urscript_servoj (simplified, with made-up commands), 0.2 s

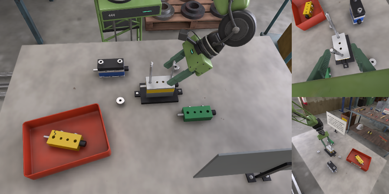R joints -16 36 99 -41 70 -44, 811 67 107, -7 -66 -75, -99 12 -1, 62. Torso joints 631. Base. Camera 1205 -108 638, -52 13 -85, 21 98 3
servoj([-0.2861, 0.6203, 1.7210, -0.7072, 1.2273, -0.7691])
rq_move(104)
set_torso([0.631])
set_base([0.000, 0.000, 0.0000])

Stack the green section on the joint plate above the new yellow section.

servoj([-0.3078, 0.6243, 1.7155, -0.6698, 1.2133, -0.7666])
